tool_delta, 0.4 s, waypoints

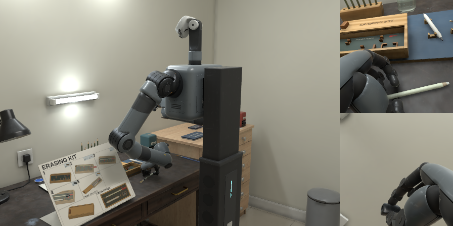R -166 370 2136, -46 67 58, -54 -73 42, 2, tips 17 33 123, 24 58 125, 6 45 63, -14 43 57. L -101 690 1778, 18 91 37, 96 -7 -28, 10, tips 17 -28 108, 26 -64 109, 6 -44 75, -13 -40 66. Base. Camera 696, 0 19 98, 100 0 0

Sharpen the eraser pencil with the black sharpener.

R500500500500500500498t504515495i499486494m500500500r500500500 L495499510500500500501t500500500i500500500m500500500r500500500 B500500500
